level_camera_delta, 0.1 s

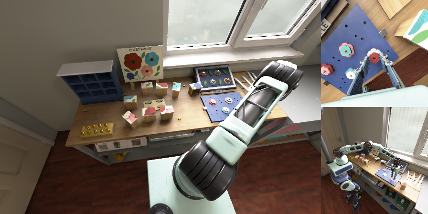R 611 675 510, 0 100 0, 95 0 -31, 37. Base. Head -8 54. Camera 740, 0 81 59, 100 0 0

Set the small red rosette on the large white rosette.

R500505500500500500491 B500500500
